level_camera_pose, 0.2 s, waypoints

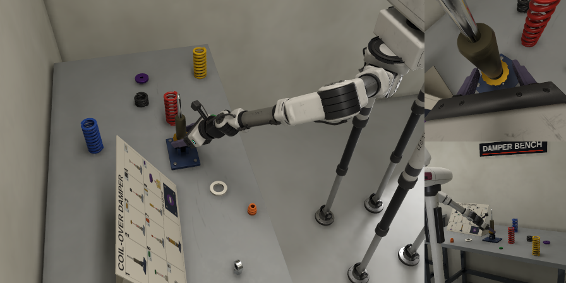R -104 1073 1023, -68 64 37, 47 0 88, 72. Base. Camera 1937, 0 73 68, 100 0 0
R474768506432564537547500588072 B500500500

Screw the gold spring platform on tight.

R474768506424564514518500598072
